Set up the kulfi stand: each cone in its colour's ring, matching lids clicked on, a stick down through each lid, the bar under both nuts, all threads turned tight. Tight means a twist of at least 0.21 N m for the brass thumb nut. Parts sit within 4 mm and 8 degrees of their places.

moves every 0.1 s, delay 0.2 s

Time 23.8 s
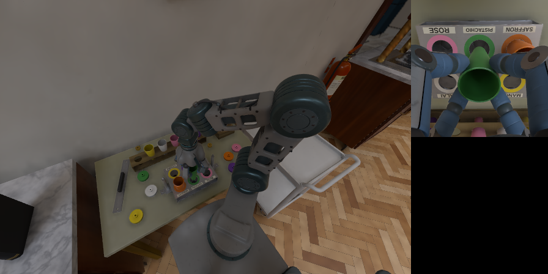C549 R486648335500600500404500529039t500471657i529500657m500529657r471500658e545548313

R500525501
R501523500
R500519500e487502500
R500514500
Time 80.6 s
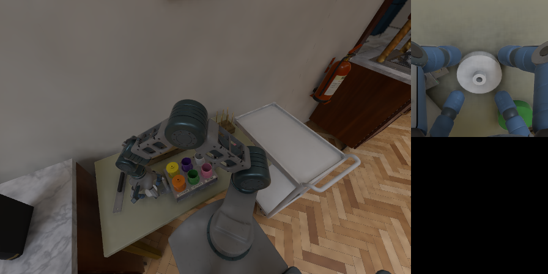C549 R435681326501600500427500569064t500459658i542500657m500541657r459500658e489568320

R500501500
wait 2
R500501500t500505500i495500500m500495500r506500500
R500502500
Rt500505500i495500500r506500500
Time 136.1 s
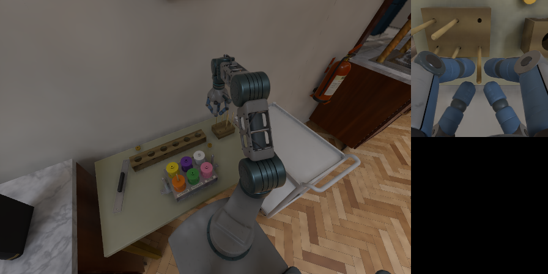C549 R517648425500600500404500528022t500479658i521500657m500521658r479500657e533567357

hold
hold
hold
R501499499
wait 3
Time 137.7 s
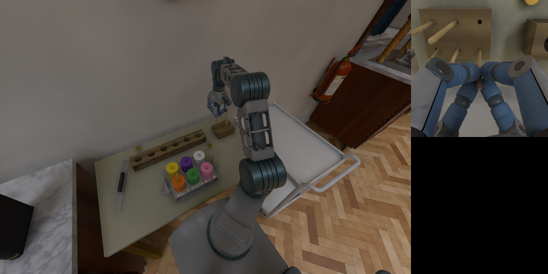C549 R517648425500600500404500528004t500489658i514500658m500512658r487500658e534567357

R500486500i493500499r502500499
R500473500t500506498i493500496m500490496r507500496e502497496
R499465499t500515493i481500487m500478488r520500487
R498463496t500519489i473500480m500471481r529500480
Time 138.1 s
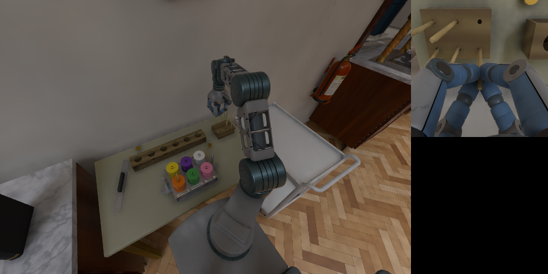C549 R517644425500600500404500528004t500489657i511500659m500512658r489500659e534566356

R489467485t500520487i471500479m500469479r531500478
R480472471t500522485i469500476m500466475r533500475
R473476459t500516490i476500483m500473482r526500482
R468480451500500501500t500518489i474500481m500471480r528500480
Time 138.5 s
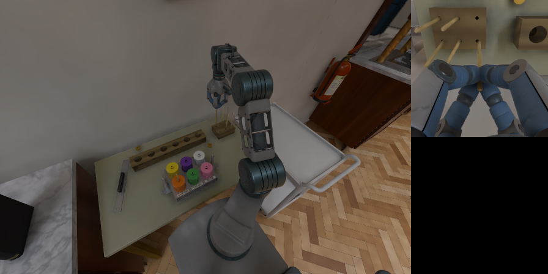C549 R514630420500600500404500528000t500492657i509500657m500510658r491500657e533560349

R465485448t500520488i471500479m500468477r531500477
R465487447t500522486i468500476m500465474r534500474
R464490446
R463491446
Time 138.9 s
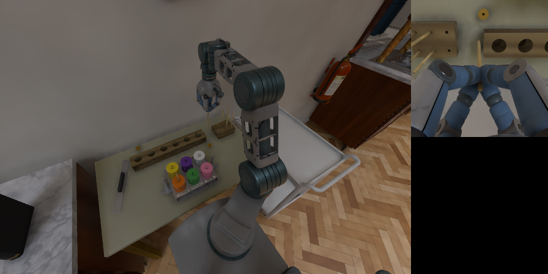C549 R500621400499600501404499528000t500492657i509500657m500510658r491500657e533552333

R463492446499500501500
R463493445
R464495445
R464496446
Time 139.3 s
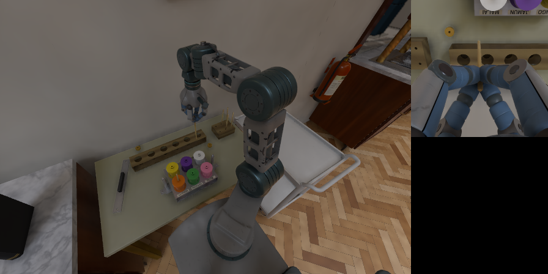C549 R484618376499600501404498528000t500492657i509500657m500510658r491500657e534548321

R464498447
R466500450499500501500
R472503459
R480505470
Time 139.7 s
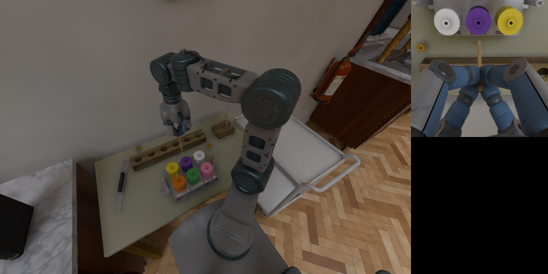C549 R469616353498600501404498528000t500492657i509500657m500510658r491500657e533547318

R489505484
Rt500519488i471501479m499468477r531501477
Rt500515491i477501484m499474483r525501482
Ri477501484m499474483
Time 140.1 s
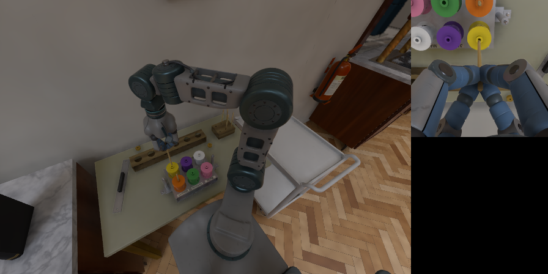C549 R462618343498600501404498528000t500492657i509500657m500510658r491500657e532547318

Ri477501484m499474483
R500502502m499474483
R500505503
R500507502
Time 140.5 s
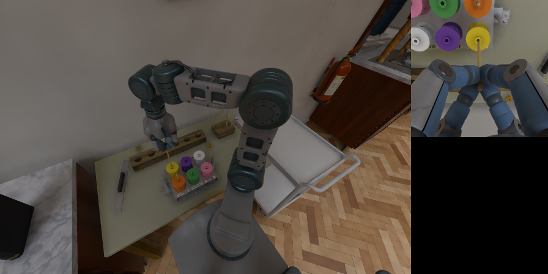C549 R462618343498600501404497528000t500492657i509500657m500510658r491500657e531547318

R500507500
R500506499
R500506500i476501484m499474483r526501483
Ri476501484m499474483r526501483
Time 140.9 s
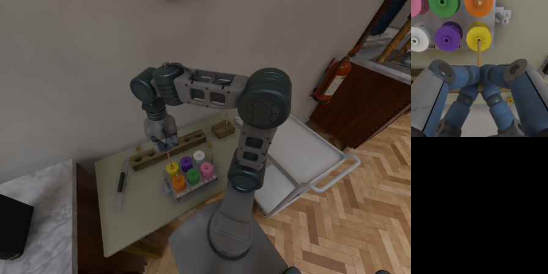C549 R462621343498600501404498528000t500492657i509500657m500510658r491500657e531547318

R500501500i476501484m499474482r526501482
Ri477501484m499474483r526501482
Ri477501484m499474483r526501482
R500502500i477501484m499474483r526501482
R500510500i477501484m499474483r526501482
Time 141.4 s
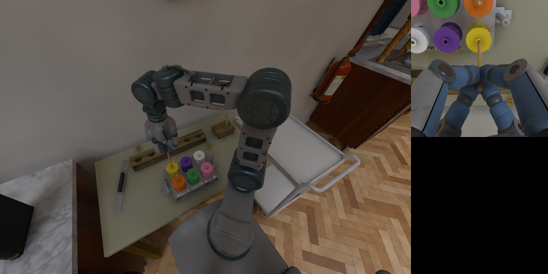C549 R462622343498600501404497528000t500492657i509500657m500510658r491500657e531547318

R500520500i477501484m498474483r526501482
R500533500i477501484m498474483r526501482
R500543500i475501483m498472481r527501480e491504503
R501543499t499518489i472501480m498469478r530501477e489506502
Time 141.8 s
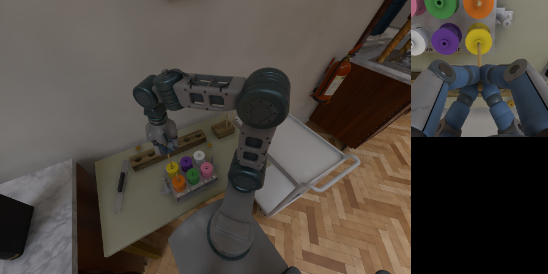C549 R462628343498600501404498528000t500492657i509500657m500510658r491500657e529547319

R501537499t499520487i469501477m498466475r533501474
R501526499t499521486i468501475m498465473r534501473
R499515500t499521486i468501475m498465473r534501473
R500506500t499519489i471501479m498468477r531501477
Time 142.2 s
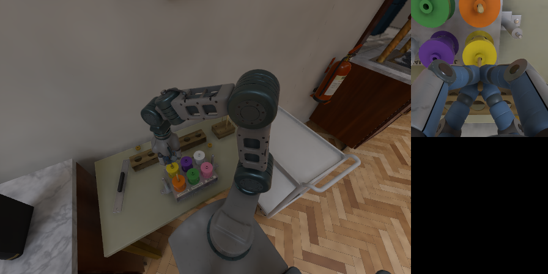C549 R462645343498600501404498528000t500492657i509500657m500510658r491500657e524549320

R501501500t499514492i477501485m498474483r526501483
Rt499514492i477501485m498474483r526501483
Ri477501485m498474483r526501483
Rt500512493i481501488m499478487r521501486
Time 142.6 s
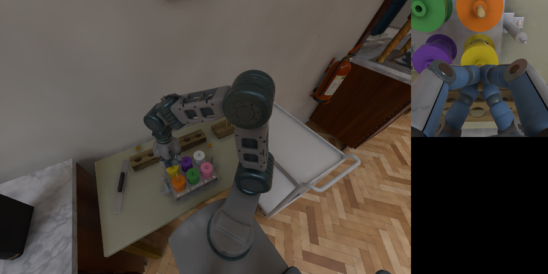C549 R462648343497600501404497528000t500492657i509500657m500510658r491500657e524550320

R500502500t500504498i493500496m499492496r508500496
Rt500499500i501500500m500501500r499500500
Rt500497500i503500500m500503500r497500500
Rt500495500i505500500m500505500r495500500
Rt500489499i511500499m500510499r489500499
Rt500490500i509500500r491500500
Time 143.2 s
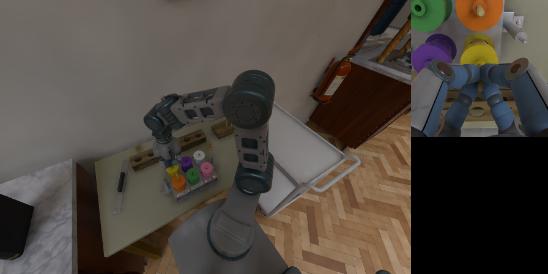C549 R462648343497600501404497528005t500489657i512500657m500513658r488500658e524550320

R500500500t500494500i506500500m500505499r494500500
R500498500
R500487500
R501475501
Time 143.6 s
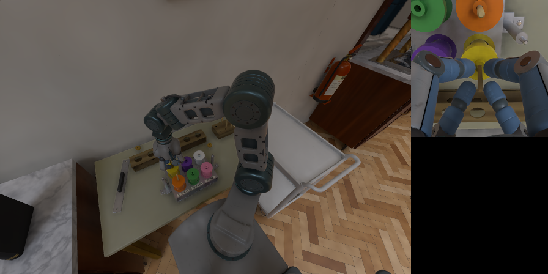C549 R462648343498600501404498528023t500479657i521500657m500521657r479500657e524550320

R504471504
R509473510
R520478523
R531484535
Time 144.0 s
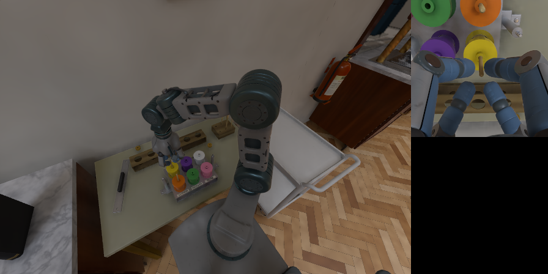C549 R464638344497600501404497528022t500479657i521500657m500521657r479500657e529548319

R539489543500500499500
R542493546
R543497546
R543499547
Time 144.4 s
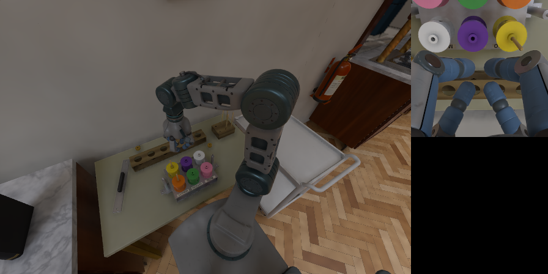C549 R477632360498600500404498528022t500479657i521500657m500521657r479500657e536548319

R543501547
R542503547
R542504547
R542505547500500499500e504510526
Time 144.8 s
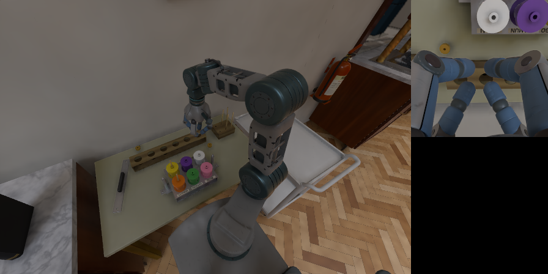C549 R496631380498600500404498528022t500479657i521500657m500521657r479500657e538549324

R542506547e505512528
R542507547501501499500e505514530
R540508546e506515531
R538510543501500499500e506516531
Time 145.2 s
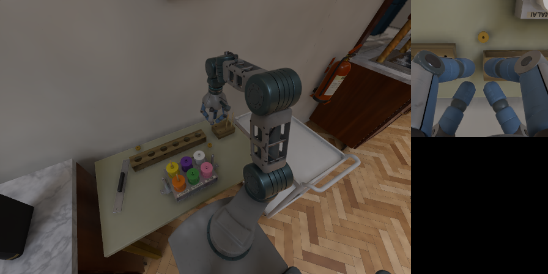C549 R515633400498600499404499528022t500479657i521500657m500521657r479500657e540554336

R531511534501500499500e505515526
R521511524
R510507513
hold
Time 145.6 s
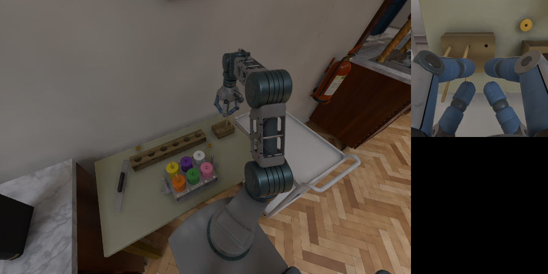C549 R530637417499600499404499528022t500479657i521500657m500521657r479500657e543561348

hold
hold
hold
hold
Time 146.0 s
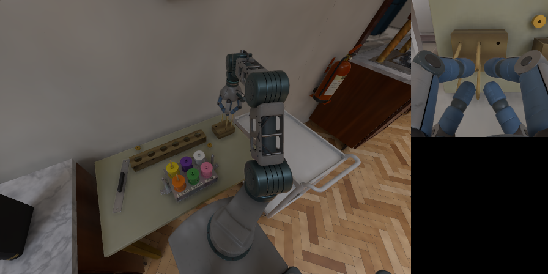C549 R532639419500600500404500528022t500479657i521500657m500521657r479500657e543561349

R501508500
R502516500
R502521500
R501521500
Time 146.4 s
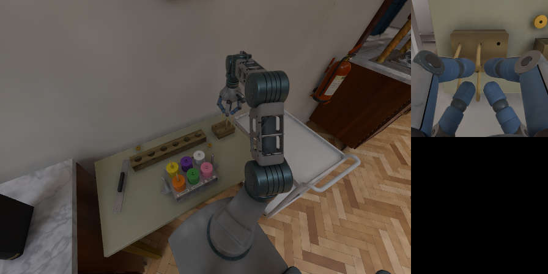C549 R532642419500600500404500528022t500479657i521500657m500521657r479500657e543562349

R500513500
hold
hold
R500501500t500504500i496500500m500496500r505500500
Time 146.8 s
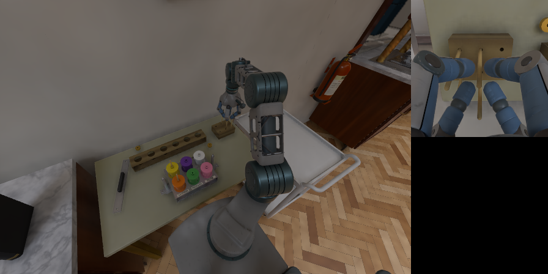C549 R532648419500600500404500528022t500479657i521500657m500521657r479500657e543563350

R500502500
Rt500504500i496500500r505500500
Rt500504500i495500500m500496500r505500500
Rt500504500m500496500r505500500
Rt500504500i495500500m500496500r505500500
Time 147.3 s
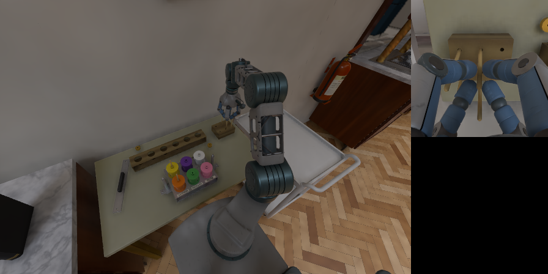C549 R532648419500600500404500528015t500483657i517500657m500517657r484500658e543563350

Rt500504500i495500500m500496500r505500500
Rt500505500i495500500m500496500r505500500
Rt500505500i495500500m500495500r506500499
R499498500t500503500i499500500m500495500r502500499
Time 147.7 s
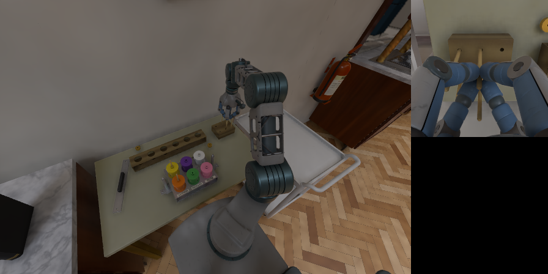C549 R532648419500600500404500528006t500488658i512500658m500513657r489500658e543563350

R500487500t500504498i493500496m500494497r508500496
R500474500t500513492i479500487m500481488r521500487
R500465499t500521486i468500477m500470478r532500477
R498464496t500523484i466500474m500467474r535500473
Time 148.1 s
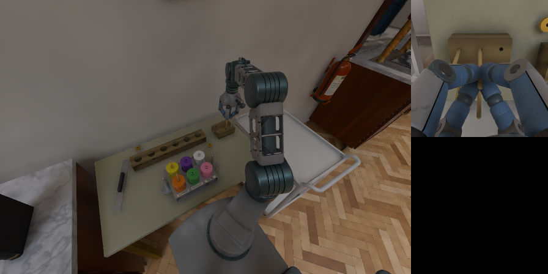C549 R532644419500600500404500528002t500490658i511500658m500511658r490500658e543562349

R492467486t500522485m500468475
R484472473r534500474
R477477459t500521486
R473480450
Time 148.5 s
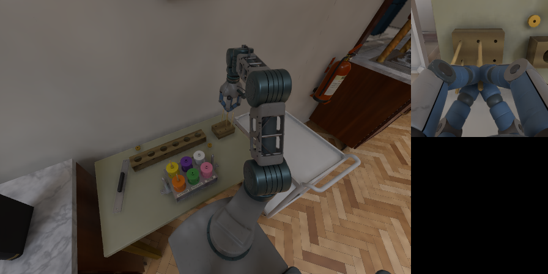C549 R530630415500600501404499528000t500492657i510500657m500510657r492500657e542556342

R471484446
R470487445499500501500
R470489444
R470490444499500501500
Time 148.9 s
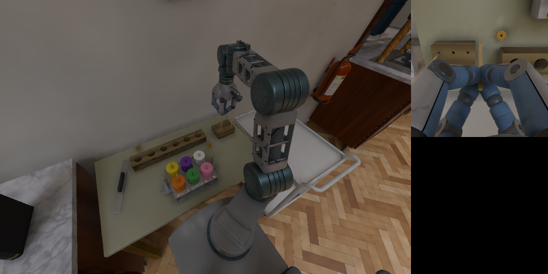C549 R518622394500600501404499528000t500492657i510500657m500510657r492500657e543549323

R469492444
R469494444
R469495444499500501500
R469495444
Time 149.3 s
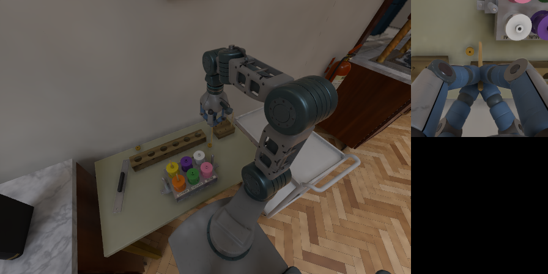C549 R505618369499600502404498528000t500492657i510500657m500510657r492500657e548547308

R470497445
R471500449
R477503459499500501500e506498506
R483505470e502497505
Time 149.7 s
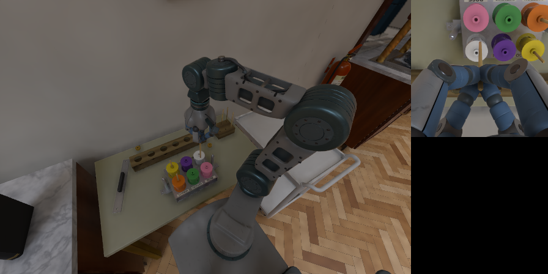C549 R492616346498600502404498528000t500492657i510500657m500510657r492500657e555549306

R492503483e499498502
R496502495e499500500
Re499500499
R500500500
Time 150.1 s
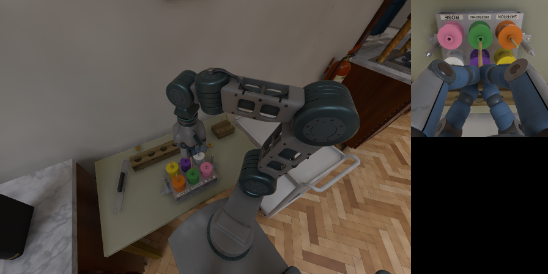C549 R487617335498600502404497528000t500492657i510500657m500510657r492500657e555548308

hold
R499503500500500498500
R499505500501500497500
R499507500
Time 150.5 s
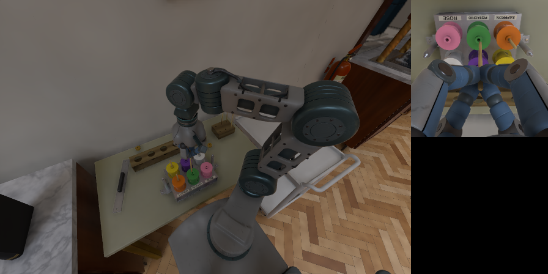C549 R486618335498600501404497529000t500492657i510500657m500510657r492500657e554548308

R499507500
R500506499
R500506499
R500504500
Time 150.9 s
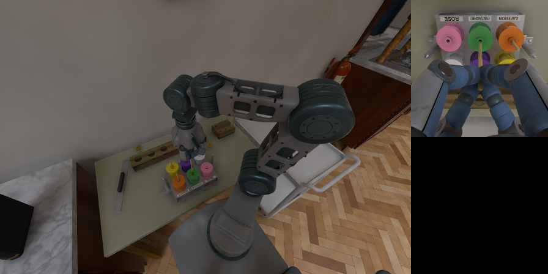C549 R486620335500600502404499529000t500492657i510500657m500510657r492500657e553548309

hold
Rm500467475
hold
R500501500
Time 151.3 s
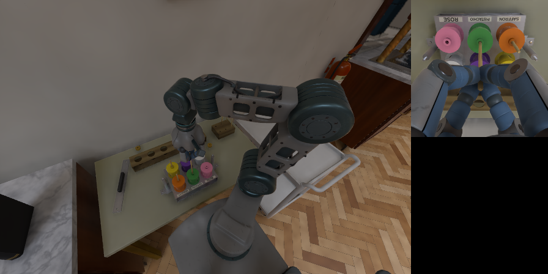C549 R486622335500600502404500528000t500492657i510500657m500510657r492500657e553548309

R500510500
R500521500
R500533500
R500542500
R501543500
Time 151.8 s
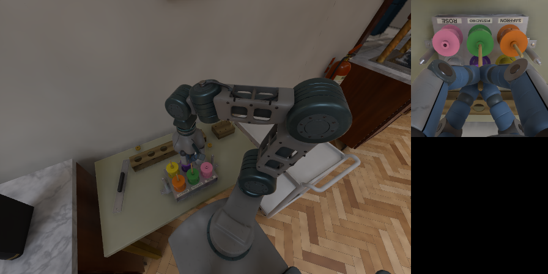C549 R486630335500600502404500528000t500492657i510500657m500510657r492500657e552548310

R501538500
R501526500
R500514500
R500506500
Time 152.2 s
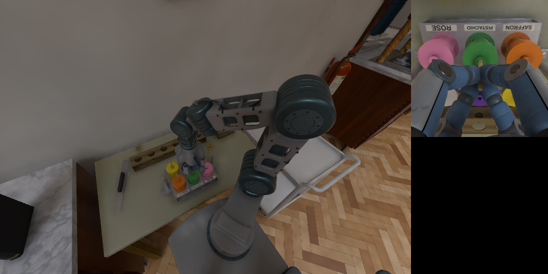C549 R486646335500600502404500528000t500492657i510500657m500510657r492500657e546547312

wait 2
R500501501t500516490i474500482m501474482r526500482
R500502501t500505497i491500495m500491495r509500495
R500502500t500499500i501500500m500501500r499500500
Rt500497500i503500500m500503500r497500500
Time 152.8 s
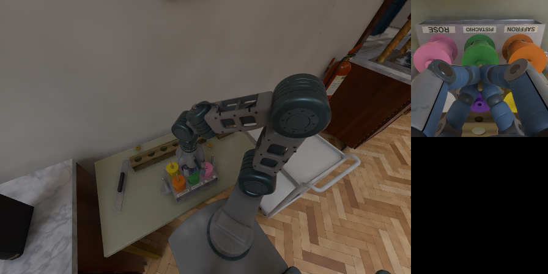C549 R486648335500600502404499528000t500492657i510500657m500510657r491500658e545547312

Rt500495500i505500500m500505500r495500500
Rt500489500i510500499m500510499r488500499
Ri509500500m500509500
Rt500494500i505500500m500505500r493500500
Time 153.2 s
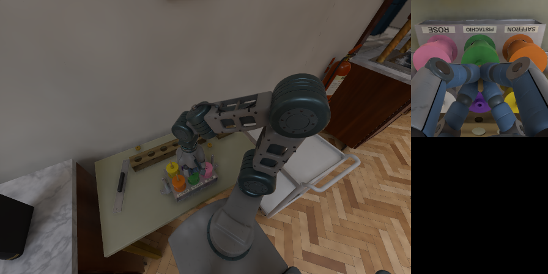C549 R486648335500600502404500528008t500487657i514500657m500514657r488500658e545547312

R500498500r498500500
R500487500
R500475501
R502470506
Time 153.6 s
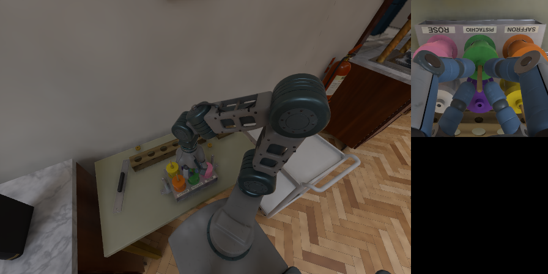C549 R486647335500600502404500528022t500479657i521500657m500521657r479500657e546547311

R505473513
R512478528
R518484543
R522490553
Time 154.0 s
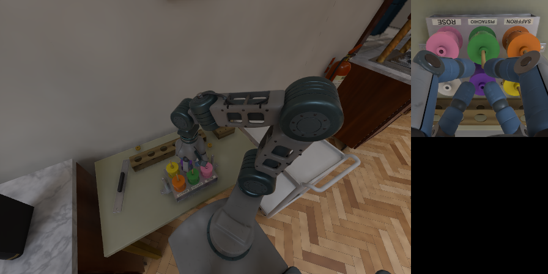C549 R488636339500600502404499528022t500479657i521500657m500521657r479500657e550548309

R523494558
R524497560500500499500
R524499560500500500500
R524502560500500500500
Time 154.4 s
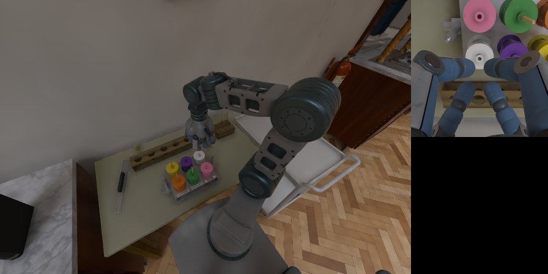C549 R497631362500600501404500528022t500479657i521500657m500521657r479500657e544547313

R525503559e490508535
R524504559e492512538
R525505559e493514541
R523507560
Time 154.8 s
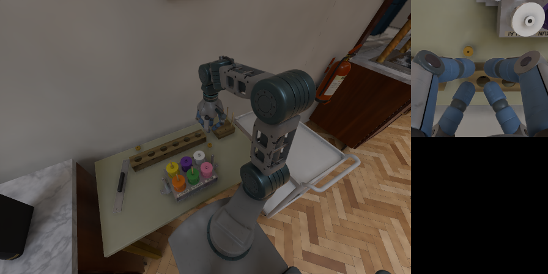C549 R508631388500600500404500528022t500479657i521500657m500521657r479500657e539550327

R523508560501500500500
R523509558
R521510554
R516512543
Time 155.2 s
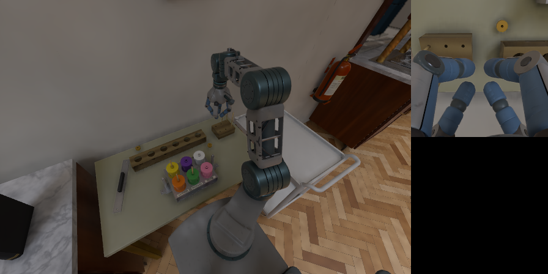C549 R519634413500600499404500528022t500479657i521500657m500521657r479500657e537559347

R511512531
R505507516
R501503506
hold
